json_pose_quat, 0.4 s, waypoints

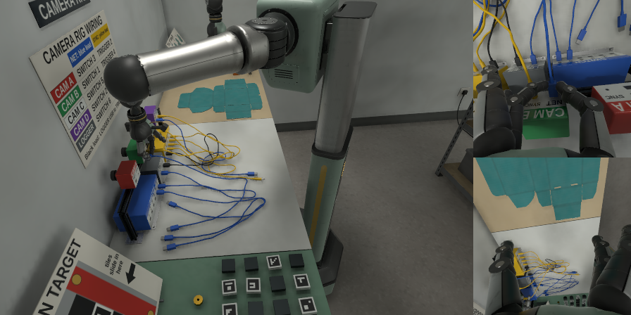R 515 -277 337, 0 1 -100, -91 -42 0, 126, tips 0 -76 145, 23 102 129, 0 74 147, -23 102 129. L 469 358 177, 0 -1 -100, -29 96 -1, 10, tips 0 15 144, 23 -89 140, 0 -13 146, -23 -77 145. Base. Camera -209 936 791, 38 -69 -62, -90 -44 -5
{"right": {"position": [0.515, -0.277, 0.337], "rotation": [0.002, -0.842, 0.539, 0.003], "gripper": 0.126, "thumb": [0.000, -0.076, 0.145], "index": [0.023, 0.102, 0.129], "middle": [0.000, 0.074, 0.147], "ring": [-0.023, 0.102, 0.129]}, "left": {"position": [0.469, 0.358, 0.177], "rotation": [0.003, 0.148, -0.989, 0.004], "gripper": 0.010, "thumb": [0.000, 0.015, 0.144], "index": [0.023, -0.089, 0.140], "middle": [0.000, -0.013, 0.146], "ring": [-0.023, -0.077, 0.145]}, "base": [0.000, 0.000, 0.000]}

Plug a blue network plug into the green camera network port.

{"right": {"position": [0.516, -0.276, 0.337], "rotation": [0.001, -0.842, 0.539, 0.004], "index": [0.023, 0.103, 0.129], "ring": [-0.023, 0.103, 0.129]}, "left": {"position": [0.472, 0.359, 0.178], "rotation": [-0.007, 0.153, -0.988, 0.003], "gripper": 0.012, "thumb": [0.000, 0.016, 0.144]}}
